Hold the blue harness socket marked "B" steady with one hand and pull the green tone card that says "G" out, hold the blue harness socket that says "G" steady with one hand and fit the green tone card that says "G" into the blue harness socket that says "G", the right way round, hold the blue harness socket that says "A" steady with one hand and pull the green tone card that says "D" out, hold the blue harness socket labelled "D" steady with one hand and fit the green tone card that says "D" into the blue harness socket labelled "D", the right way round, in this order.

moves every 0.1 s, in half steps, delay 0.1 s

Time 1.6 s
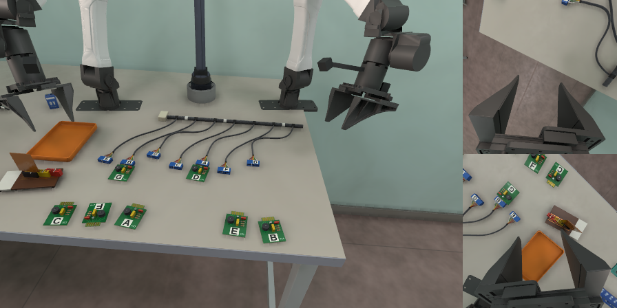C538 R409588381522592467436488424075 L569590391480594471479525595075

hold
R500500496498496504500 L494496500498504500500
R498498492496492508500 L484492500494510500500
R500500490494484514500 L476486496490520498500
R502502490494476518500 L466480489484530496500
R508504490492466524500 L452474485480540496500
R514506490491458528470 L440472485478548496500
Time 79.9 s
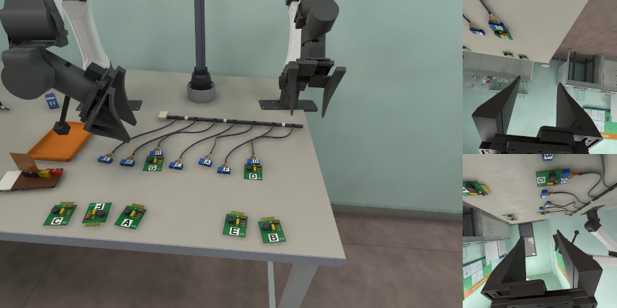C538 R454585372583555505490506599062 L553585392495564423600500494070

hold
hold
hold
hold
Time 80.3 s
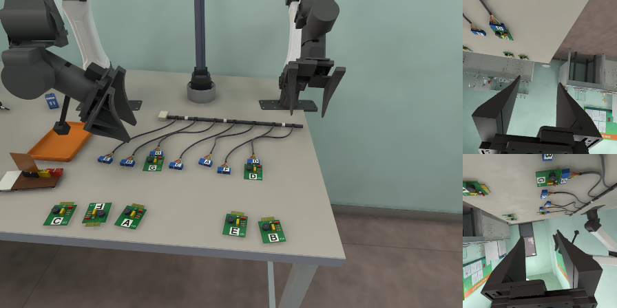C538 R454585372583555505490506599062 L552585392494564424600500493070

hold
hold
hold
hold
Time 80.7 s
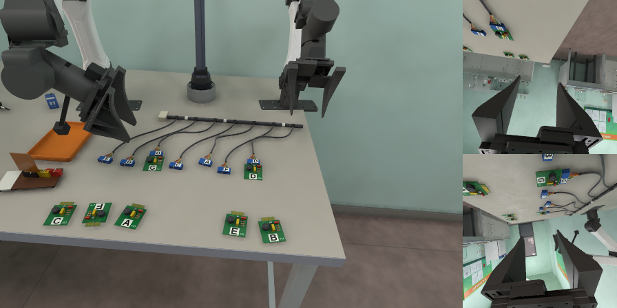C538 R454585372583555505490506599062 L552585392494564424600500493070

done
